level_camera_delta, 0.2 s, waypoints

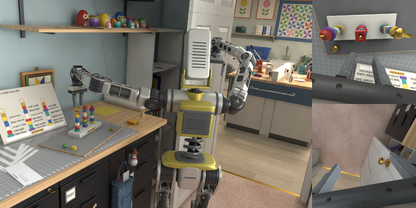R 408 325 1891, 0 100 0, -100 0 1, 110. L -450 538 1696, 0 100 -1, -59 -1 -81, 37. Base. Camera 719, 2 29 96, 100 -7 0

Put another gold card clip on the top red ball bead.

R500500500 L503521525500445500501 B500500500
